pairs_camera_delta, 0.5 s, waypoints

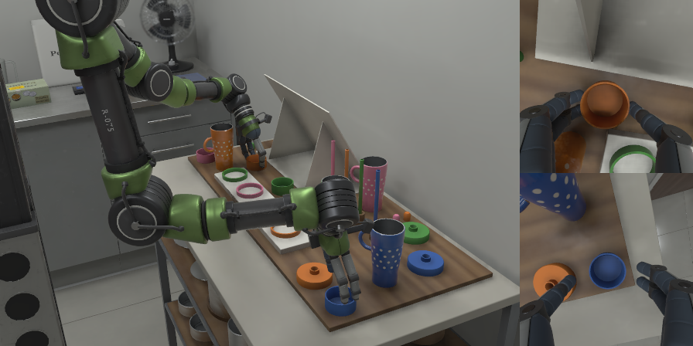R 164 220 1195, 21 86 46, 24 41 -88, 86, tips 0 -52 146, 12 50 147, -12 50 147. L -12 -44 1855, 19 85 49, 48 36 -80, 58, tips 0 37 145, 12 -39 147, -12 -38 147. Base. Camera 1698, -4 -90 -43

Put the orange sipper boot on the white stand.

R: position x=+0 y=+0 z=+0 grip=+1 thumb thumb_x=+0 thumb_y=+0 thumb_z=+0 index index_x=+0 index_y=+0 index_z=+0 middle middle_x=+0 middle_y=+0 middle_z=+0 | L: position x=+3 y=-11 z=-31 rotation rx=+0.7 ry=+0.2 rz=-0.6 grip=-16 thumb thumb_x=+0 thumb_y=-12 thumb_z=-2 index index_x=+0 index_y=+10 index_z=-1 middle middle_x=+0 middle_y=+10 middle_z=-1
